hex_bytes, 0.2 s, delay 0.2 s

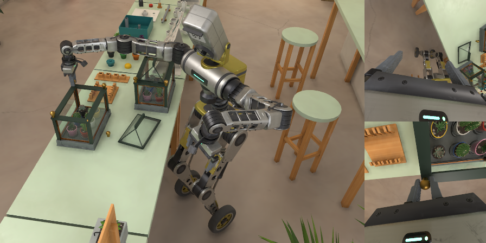R -547 1110 1570, 0 100 0, -1 0 -100, 23. L 94 933 883, -16 97 20, -59 -26 77, 110. Base. Camera 1315, 2 66 75, 100 -4 0

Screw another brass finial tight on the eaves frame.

800800800802805CFDDF0800800800800800800000800800800
